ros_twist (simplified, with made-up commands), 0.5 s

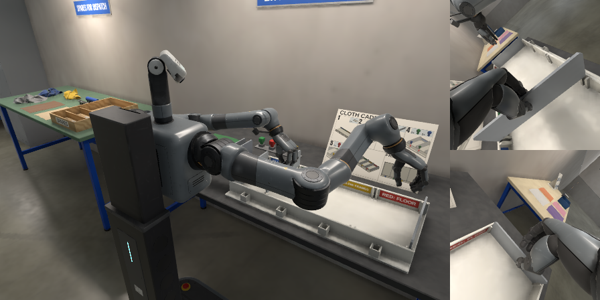R 461 -697 189, -1 0 -100, 26 -97 0, 22, tips 16 27 123, 25 66 124, 6 66 125, -14 66 121. L 457 -258 126, -3 -4 -100, 10 99 -4, 0, tips 17 -38 123, 24 -54 125, 6 -54 124, -13 -52 121. Base. Camera -557 -752 728, 70 57 -43, 61 -79 -4

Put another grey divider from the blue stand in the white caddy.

right_twist: {linear: {x: 0.000, y: 0.000, z: 0.000}, angular: {x: 0.00, y: 0.00, z: 0.00}}
right_gripper: {position: 0.023}
right_thumb: {thumb_x: 0.000, thumb_y: 0.000, thumb_z: 0.000}
right_index: {index_x: 0.000, index_y: 0.000, index_z: 0.000}
right_middle: {middle_x: 0.000, middle_y: 0.000, middle_z: 0.000}
right_ring: {ring_x: 0.000, ring_y: 0.000, ring_z: 0.000}
left_twist: {linear: {x: -0.001, y: -0.001, z: -0.022}, angular: {x: 0.00, y: 0.00, z: 0.00}}
left_gripper: {position: 0.000}
left_thumb: {thumb_x: 0.000, thumb_y: 0.000, thumb_z: 0.000}
left_index: {index_x: 0.000, index_y: 0.000, index_z: 0.000}
left_middle: {middle_x: 0.000, middle_y: 0.000, middle_z: 0.000}
left_ring: {ring_x: 0.000, ring_y: 0.000, ring_z: 0.000}
cmd_vel: {linear: {x: 0.000, y: 0.000}, angular: {z: 0.000}}
